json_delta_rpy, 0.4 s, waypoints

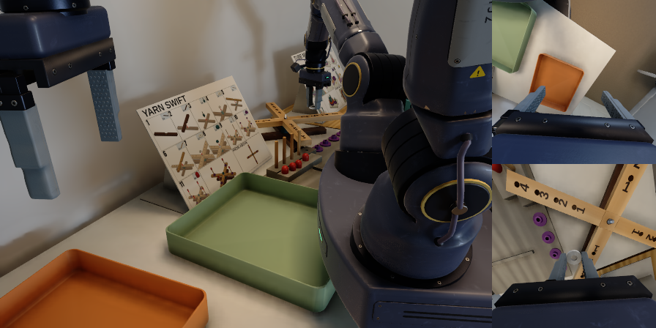R 162 -743 134, 0 0 -100, 69 -72 0, 29. L 419 324 405, 0 0 -100, 0 100 0, 110. Base. Camera 226 628 540, 12 -90 -42, -99 -12 -3

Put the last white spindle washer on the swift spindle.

{"right": {"position": {"x": 74.2, "y": -26.4, "z": -13.2}, "rotation": {"roll": 0.0, "pitch": -0.1, "yaw": 5.0}, "grip": 0.00}, "left": {"position": {"x": 0.4, "y": -0.4, "z": -0.1}}, "base": {"forward": 0.1, "left": 0.1, "turn_left": 0.0}}
